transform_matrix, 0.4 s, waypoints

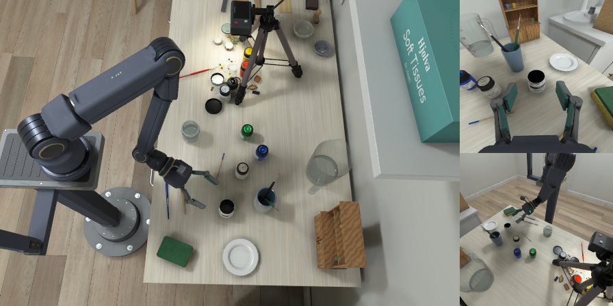R 474 -48 95, 81 -41 -41, -45 -89 -1, 72. Camera 496 -300 1092, 4 36 -93, 100 2 5
matrix: 0.361 -0.454 0.815 0.474 -0.195 -0.891 -0.410 -0.048 0.912 -0.011 -0.410 0.095; gripper: 0.072

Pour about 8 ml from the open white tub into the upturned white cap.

matrix: 0.367 -0.440 0.820 0.482 -0.177 -0.898 -0.402 -0.052 0.913 0.002 -0.407 0.084
